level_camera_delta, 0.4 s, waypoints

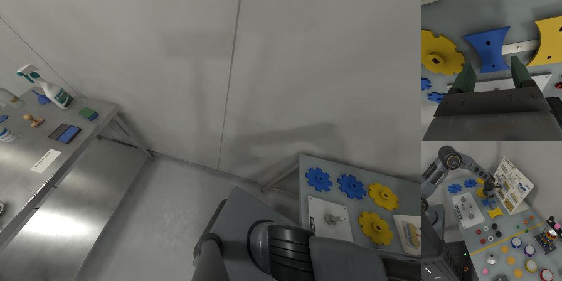R 692 680 -136, 0 100 0, -30 0 -96, 69. Base. Camera 1600, 0 86 52, 100 0 0

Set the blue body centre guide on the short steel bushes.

R500549501500500500500
